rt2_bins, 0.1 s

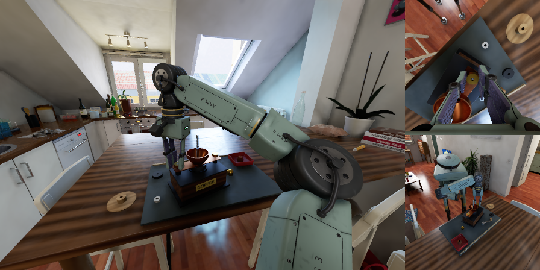R 599 187 130, 1 1 -100, 23 97 1, 24. Base. Head 13 19. Camera 247 21 352, 92 21 -32, 22 -97 0

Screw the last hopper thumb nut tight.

0 129 129 128 128 128 85 215 128 128 128 128 128
